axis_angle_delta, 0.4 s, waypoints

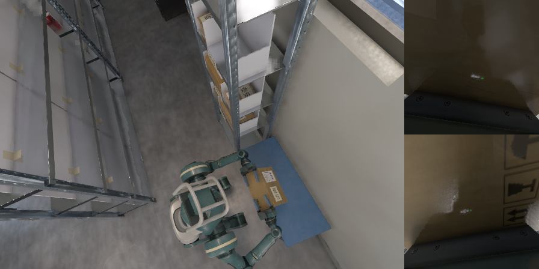R 366 -75 240, -2 100 9, -74 5 -67, 80. L 372 35 241, -14 -99 8, 74 -5 67, 80. Base. Camera 220 -119 1619, -2 42 -91, 91 -36 -19

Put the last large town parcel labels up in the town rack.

right position: -5.1 1.2 0.0; rotation: -0.05 -0.98 -0.19 23.4
left position: -4.3 -1.3 0.0; rotation: -0.17 -0.92 -0.34 24.4
base: 0.0 0.0 0.0
